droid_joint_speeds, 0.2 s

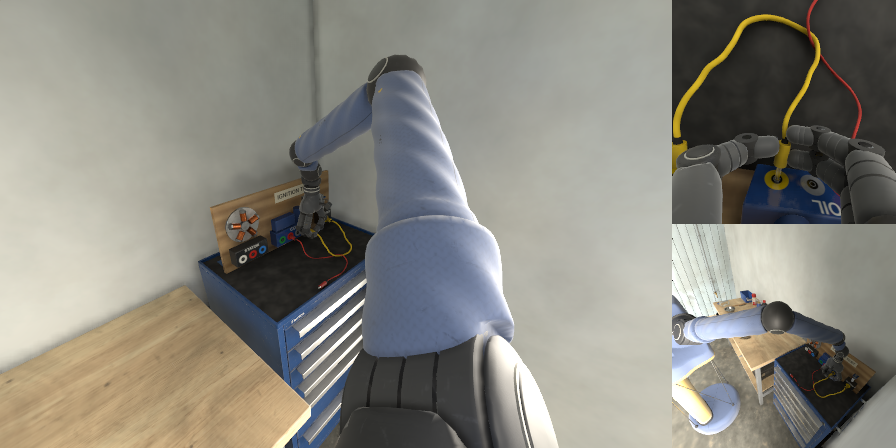R joints -33 123 -10 75 -49 37 15, 613 -940 46, 0 -1 -100, 15 99 0, 7, tips 0 -16 158, 15 12 160, -15 14 160. Torso joints 718. Base. Head -64 27. Camera 94 -93 603, 39 -80 -46, -90 -44 0

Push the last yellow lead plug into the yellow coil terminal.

[-0.16, 0.04, 0.09, -0.12, 0.03, 0.08, 0.01, 1.00, 0.000, 0.024, -0.017, 0.000, -0.019, -0.013, 0.000, -0.018, -0.013, 0.000, 0.000, 0.000, 0.00, 0.00, 0.00]
